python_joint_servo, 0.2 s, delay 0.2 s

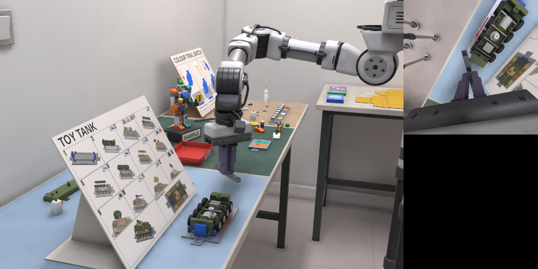R joints 6 99 -98 107 -84 80 -38, 573 356 102, 0 0 -100, 67 74 0, 10. Torso joints 657. Base. Camera 254 1426 520, 33 -90 -28, -94 -34 1
arm.servo_j([0.097, 1.725, -1.717, 1.859, -1.464, 1.389, -0.670])
arm.gripper.move(0.010)
torso.move(0.657)
base.move(0.000, 0.000, 0.000)

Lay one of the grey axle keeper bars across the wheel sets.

arm.servo_j([-0.114, 1.719, -1.740, 1.657, -1.435, 1.384, -0.070])
arm.gripper.move(0.009)
